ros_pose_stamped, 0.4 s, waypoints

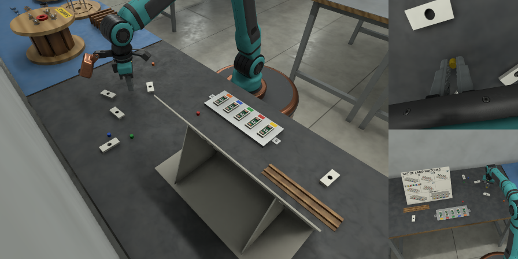R 782 86 37, 0 0 -100, 37 93 0, 11. Base. Camera 987 883 636, -35 -57 -74, -84 54 -1
pose: {position: {x: 0.7824, y: 0.0855, z: 0.0369}, orientation: {x: -0.186, y: -0.983, z: -0.001, w: 0.000}}
gripper: {position: 0.0115}
base: {forward: 0.0000, left: 0.0000, turn_left: 0.000}

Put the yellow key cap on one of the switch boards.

pose: {position: {x: 0.7302, y: 0.1556, z: 0.0846}, orientation: {x: -0.186, y: -0.982, z: -0.002, w: -0.002}}
gripper: {position: 0.0081}
